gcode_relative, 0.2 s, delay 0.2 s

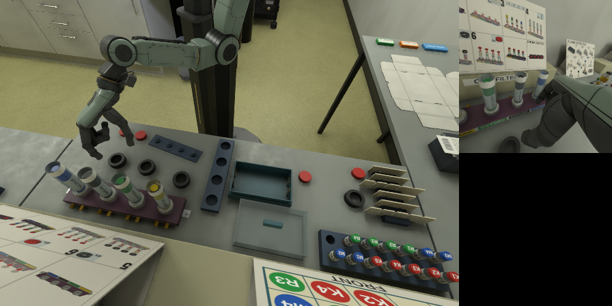R 84 -605 125, 36 -12 -92, -22 -98 4, 46, tips 20 11 149, 20 100 149, 8 53 89, -13 48 80. Base. Camera 572 -648 622, -38 43 -82, 73 68 2

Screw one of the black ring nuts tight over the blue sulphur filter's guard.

G91 G1 X-19.3 Y-3.6 Z-28.4 A-0.3 B-2.8 C-3.6 S43.3
M100 (index) 0.0 -1.1 -0.5
